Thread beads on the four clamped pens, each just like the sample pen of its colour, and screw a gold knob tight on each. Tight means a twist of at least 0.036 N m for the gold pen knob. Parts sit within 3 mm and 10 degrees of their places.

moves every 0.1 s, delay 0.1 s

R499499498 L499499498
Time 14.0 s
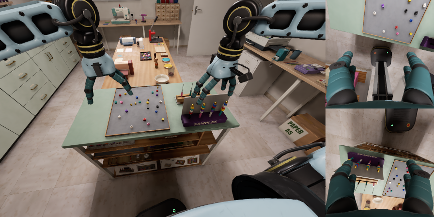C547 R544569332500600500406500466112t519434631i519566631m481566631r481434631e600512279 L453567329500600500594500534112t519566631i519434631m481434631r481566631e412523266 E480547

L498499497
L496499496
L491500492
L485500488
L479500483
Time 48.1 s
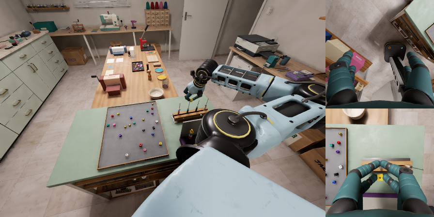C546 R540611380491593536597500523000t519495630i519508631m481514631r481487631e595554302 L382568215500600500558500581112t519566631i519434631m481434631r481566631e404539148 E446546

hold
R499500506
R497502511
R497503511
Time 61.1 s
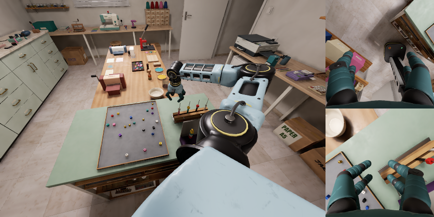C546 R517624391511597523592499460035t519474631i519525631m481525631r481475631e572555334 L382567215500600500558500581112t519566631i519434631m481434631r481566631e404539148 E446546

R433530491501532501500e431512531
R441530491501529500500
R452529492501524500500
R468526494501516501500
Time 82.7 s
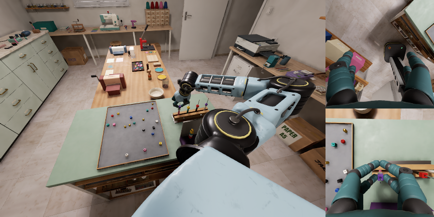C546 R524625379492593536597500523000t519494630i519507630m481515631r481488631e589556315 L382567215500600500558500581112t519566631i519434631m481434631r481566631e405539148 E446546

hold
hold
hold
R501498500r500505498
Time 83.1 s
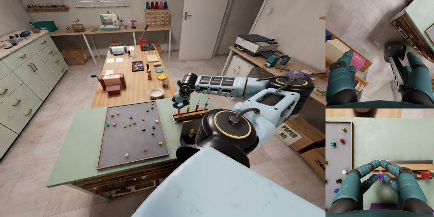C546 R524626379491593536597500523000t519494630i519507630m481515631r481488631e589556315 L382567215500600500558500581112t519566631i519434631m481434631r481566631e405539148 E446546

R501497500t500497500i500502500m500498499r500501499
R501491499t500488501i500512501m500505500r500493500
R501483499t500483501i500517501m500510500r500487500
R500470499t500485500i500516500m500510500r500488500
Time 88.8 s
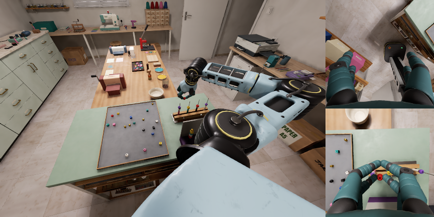C546 R533610382492593537598500520000t519496630i519509631m481514631r481487631e592556309 L382567215500600500558500581112t519566631i519434631m481434631r481566631e404539148 E446546

R515507495499498500500e505503487
hold
Rt500502499
R501500499
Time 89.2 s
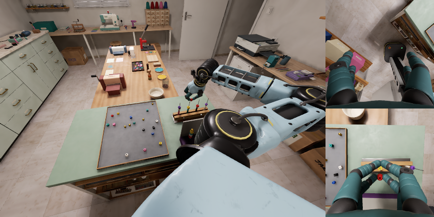C546 R540611380491593536597501523000t519496630i519509631m481514631r481487631e595556302 L381567215500600500558500581112t519566631i519434631m481434631r481566631e404539148 E446546

hold
hold
R500500503
R498502508
R498503509
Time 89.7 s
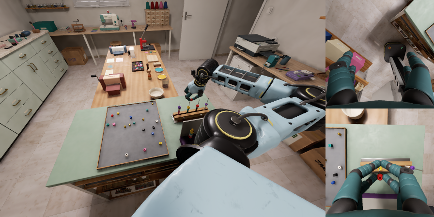C546 R540611381491593536597500523000t519496630i519509631m481514631r481487631e595556302 L381566215500600500558500581112t519566631i519434631m481434631r481566631e404539148 E446546

R499504506i500497498
R500504502
R500504499
R501505499
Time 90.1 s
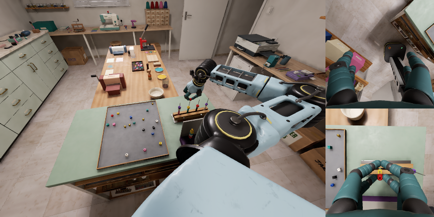C546 R540613383491593536597500523000t519496630i519509630m481514631r481487631e594556305 L381566215500600500558500581112t519566631i519434631m481434631r481566631e405539148 E446546

R501507499
R501513499
R501519499
R501523499e498504503
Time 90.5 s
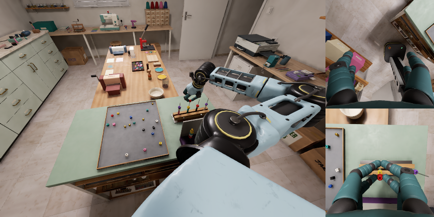C546 R540616383491593536597500523000t519496630i519509630m481514631r481487631e594556305 L381566215500600500558500581112t519566631i519434631m481434631r481566631e404539148 E446546

R501525498
R500521498
R500514499
R500507499
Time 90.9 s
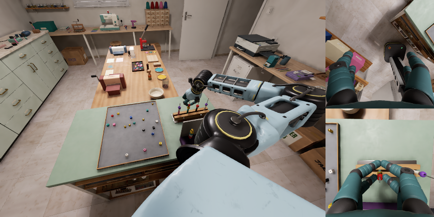C546 R540625383491593536597500523000t519496630i519509630m481514631r481487631e593557306 L382567215500600500558500581112t519566631i519434631m481434631r481566631e404539148 E446546

hold
hold
hold
R501499499t500501499i500497499r500504499
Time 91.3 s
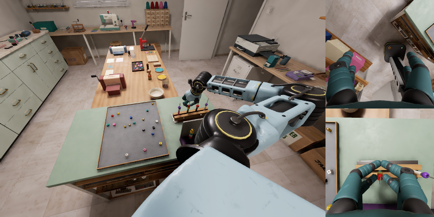C546 R539626383491593536597500523000t519496630i519509630m481514631r481487631e593557306 L381567215500600500558500581112t519566631i519434631m481434631r481566631e405539148 E446546

R501497499t500494500i500504500m500500499r500499499
R501490499t500483501i500513501m500508500r500492500
R501481499t500479501i500517501m500511500r500489500
R501468499m500510500r500490500e502500495
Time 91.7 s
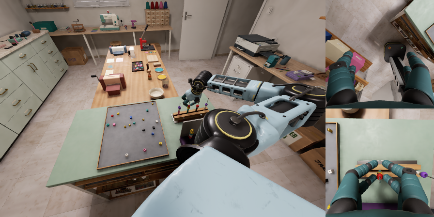C546 R540624383491593536597500523015t519485631i519516631m481517631r481483631e593557306 L381567215500600500558500581112t519566631i519434631m481434631r481566631e404539148 E446546

R498460497m500506500r500494500e501500497
R486462491t500498500e500500500
R472473482499500500500i500501500e497497508
R455491472498500499500e493497517
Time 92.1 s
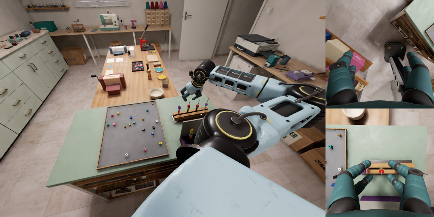C546 R537612381491593536597500523036t519474631i519526631m481525631r481475631e594557305 L381567215500600500558500581112t519566631i519434631m481434631r481566631e404539148 E446546

R445507465t500501500i500499500e488498526 Le499502501
R439517461498500499500e483499533
R437520459497500500500e476499540
R438521457497500500500e468500545
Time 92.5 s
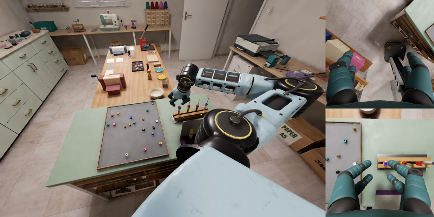C546 R518614370493594534597499523035t519475631i519526631m481525631r481475631e590556313 L382567215500600500558500581112t519566631i519434631m481434631r481566631e404539148 E446546

R438521456497500500500e461501548
R440521455
R440520454497500500500
R441520453
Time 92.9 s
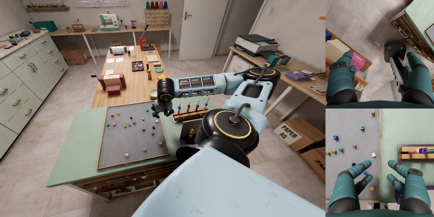C546 R496622354494595532597499523035t519475631i519525631m481525631r481475631e577556329 L382567215500600500558500581112t519566631i519434631m481434631r481566631e404539148 E446546

R442521452497500501500
R443521451497499501500
R444521449497499500500
R445520448497500500500e415510515
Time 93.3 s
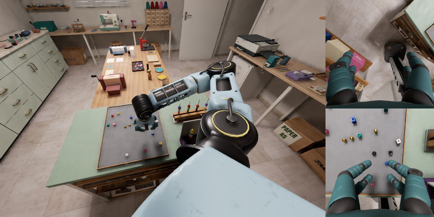C546 R476629338494596529597499523035t519475631i519525631m481525631r481475631e553558344 L382567215500600500558500581112t519566631i519434631m481434631r481566631e405539148 E446546

R447520448e419514506
R453521452498500501500e427515497
R462523459e441516492
R475523472498499501500
